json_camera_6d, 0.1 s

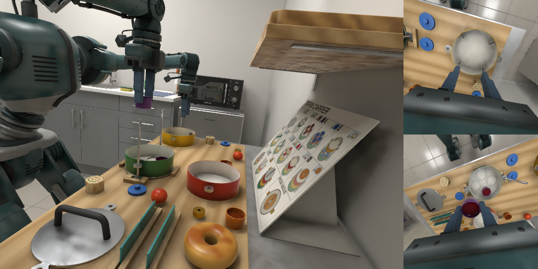R -148 -95 569, -12 96 25, 27 -22 94, 40. L -69 -90 935, -10 96 26, 18 -24 95, 49. Base. Camera 1127, 11 -96 -26
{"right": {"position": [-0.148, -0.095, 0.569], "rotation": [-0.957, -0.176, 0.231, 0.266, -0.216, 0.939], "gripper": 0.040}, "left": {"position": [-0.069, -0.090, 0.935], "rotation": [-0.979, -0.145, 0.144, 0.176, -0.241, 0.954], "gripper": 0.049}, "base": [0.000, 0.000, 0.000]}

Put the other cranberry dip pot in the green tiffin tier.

{"right": {"position": [-0.164, -0.073, 0.609], "rotation": [-0.968, -0.168, 0.185, 0.222, -0.233, 0.947], "gripper": 0.001}, "left": {"position": [-0.069, -0.089, 0.935], "rotation": [-0.979, -0.145, 0.144, 0.176, -0.241, 0.955], "gripper": 0.049}, "base": [0.000, 0.000, 0.000]}
